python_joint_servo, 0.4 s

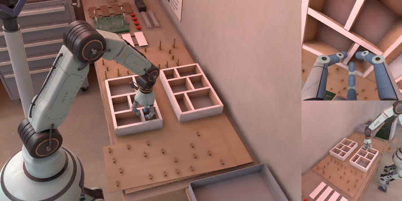R joints -23 23 111 -2 42 25, 386 179 84, -8 0 -100, 100 -1 -8, 25, tips 0 -21 146, 17 10 146, -17 10 146. Torso joints 274. Base. Camera 197 -683 1079, 17 67 -72, 97 -25 0
arm.servo_j([-0.402, 0.406, 1.941, -0.035, 0.740, 0.442])
arm.gripper.move(0.025)
arm.move_thumb(0.000, -0.021, 0.146)
arm.move_index(0.017, 0.010, 0.146)
arm.move_middle(-0.017, 0.010, 0.146)
torso.move(0.274)
base.move(0.000, 0.000, 0.000)

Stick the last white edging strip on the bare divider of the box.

arm.servo_j([-0.402, 0.400, 1.937, -0.034, 0.751, 0.440])
arm.gripper.move(0.029)
arm.move_thumb(0.000, -0.023, 0.146)
arm.move_index(0.019, 0.012, 0.146)
arm.move_middle(-0.019, 0.012, 0.146)
